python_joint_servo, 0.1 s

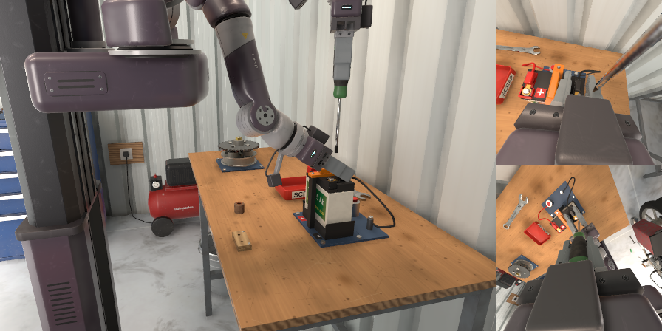R joints -13 7 30 103 -1 39 39, 397 -116 357, 1 -1 -100, -42 -91 1, 30. L joints -59 37 83 40 -107 49 157, 422 -104 156, 84 0 -54, 0 -100 -1, 30. Torso joints 881. Base. Camera 63 -733 395, 23 92 -31, 97 -24 -1
right.servo_j([-0.224, 0.122, 0.525, 1.800, -0.026, 0.689, 0.683])
right.gripper.move(0.030)
left.servo_j([-1.035, 0.652, 1.450, 0.693, -1.865, 0.858, 2.736])
left.gripper.move(0.030)
torso.move(0.881)
base.move(0.000, 0.000, 0.000)

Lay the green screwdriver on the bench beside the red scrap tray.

right.servo_j([-0.118, 0.090, 0.539, 1.845, -0.019, 0.664, 0.229])
right.gripper.move(0.000)
